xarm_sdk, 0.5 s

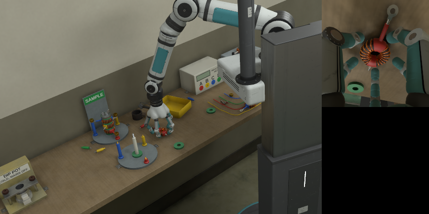R 351 455 23, 0 0 -100, -19 -98 0, 70, tips 0 -43 147, 41 -13 147, 25 35 146, -26 34 146, -41 -13 147. Base. Camera -1180 730 1078, 84 -16 -51, -27 -95 -14
arm.set_servo_cartesian([350.5, 455.2, 22.9, 179.7, -0.1, -11.2])
arm.set_gripper_position(376)
arm.move_thumb(0.0, -43.3, 146.7)
arm.move_index(41.1, -13.2, 146.6)
arm.move_middle(24.8, 34.9, 146.4)
arm.move_ring(-25.6, 34.3, 146.5)
arm.move_little(-40.8, -13.1, 146.8)
base.move(0.0, 0.0, 0.0)

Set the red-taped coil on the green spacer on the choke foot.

arm.set_servo_cartesian([350.9, 455.1, 22.4, 179.8, -0.1, -11.2])
arm.set_gripper_position(321)
arm.move_thumb(0.0, -38.3, 146.7)
arm.move_index(36.1, -12.2, 146.5)
arm.move_middle(22.8, 30.9, 146.4)
arm.move_ring(-22.6, 30.3, 146.5)
arm.move_little(-35.8, -11.1, 146.8)
base.move(-0.1, -0.2, 0.0)
